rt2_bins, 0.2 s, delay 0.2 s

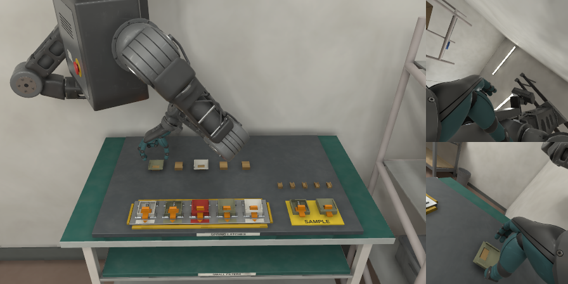R 150 116 71, -1 -1 -100, -87 49 0, 67, tips 15 6 125, 24 88 125, 6 88 125, -10 40 66. L 146 147 518, -40 -20 90, -79 57 -22, 96, tips 15 12 123, 21 -106 124, 4 -106 125, -13 -107 122. Base. Camera -231 -990 873, 42 73 -54, 87 -50 0

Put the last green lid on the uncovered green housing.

0 128 128 128 128 128 128 77 128 128 128 128 128 128 128 128 128 128 128 128 128 128 128 128 128 128 0 128 128 128 128 128 128 128 128 128 128 128 128 128 128 128
